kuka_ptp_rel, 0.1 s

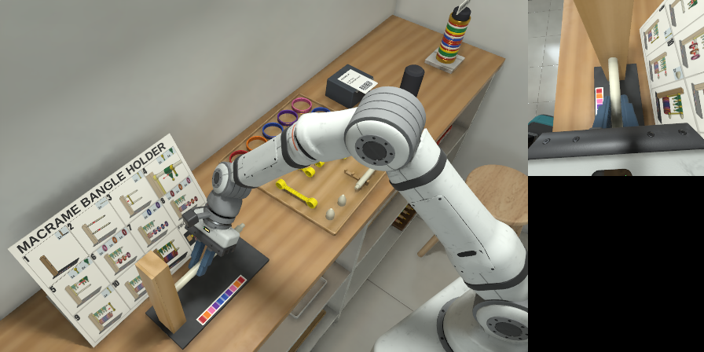R joints -29 40 100 53 44 63, 509 395 128, -16 55 -82, 96 27 0, 15. Torso joints 518. Base. Camera 15 547 1015, 54 -36 -76, -56 -83 0

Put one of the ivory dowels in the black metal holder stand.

PTP_REL {A1 -0.04, A2 0.07, A3 -0.07, A4 0.01, A5 -0.01, A6 0.03}
GRIP(0.0)
